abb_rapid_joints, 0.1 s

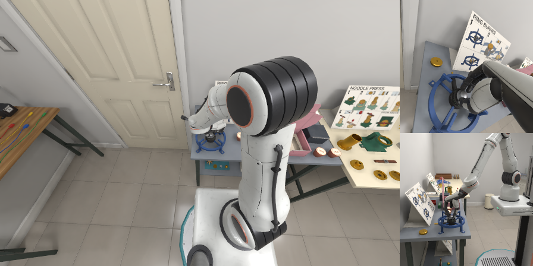R joints -28 18 131 -87 42 118, 538 115 102, 4 -3 -100, 82 -57 5, 23, tips 22 43 177, 34 85 178, 9 90 178, -15 61 80, -31 59 72. Torso joints 573. Base. Camera 13 160 829, 58 3 -81, 5 -100 0
MoveAbsJ [-27.6,17.8,131.2,-87.0,41.6,118.0], vmax, fine, tool0;
g_MoveTo 22.8;
Set_thumb [22.1,43.1,177.2];
Set_index [33.8,84.6,177.6];
Set_middle [8.8,89.8,178.1];
Set_ring [-14.7,60.9,79.7];
Set_little [-31.1,59.3,72.2];
Set_torso [572.8];
Set_base [0.0,0.0,0.0];

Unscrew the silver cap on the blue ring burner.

MoveAbsJ [-30.8,24.0,120.8,-71.6,60.1,116.4], vmax, fine, tool0;
g_MoveTo 27.0;
Set_thumb [22.2,41.1,176.2];
Set_index [33.9,88.2,177.6];
Set_middle [8.8,91.0,178.1];
Set_ring [-15.0,61.4,79.5];
Set_little [-30.1,58.6,73.1];
Set_base [0.0,0.1,0.0];
